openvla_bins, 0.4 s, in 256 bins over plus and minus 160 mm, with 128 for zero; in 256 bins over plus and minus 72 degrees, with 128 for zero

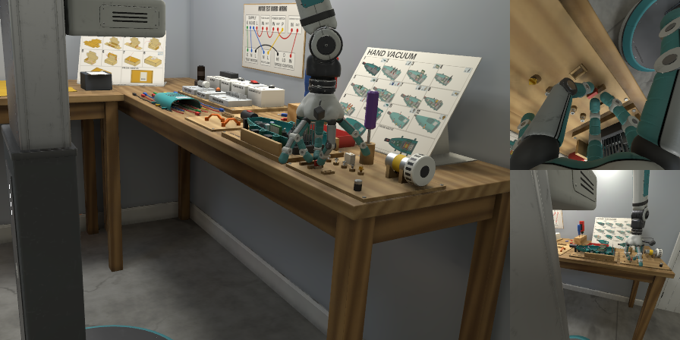R 141 -29 1209, -4 96 27, -46 -25 85, 17, tips 0 -16 147, 111 -36 130, 10 14 147, -10 13 146, -111 -36 130. Base. Camera 1179, 4 -96 -27

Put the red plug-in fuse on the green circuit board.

128 130 128 128 128 128 27 128 128 128 128 128 128 128 128 128 128 128 128 128 128 128 128 128 128
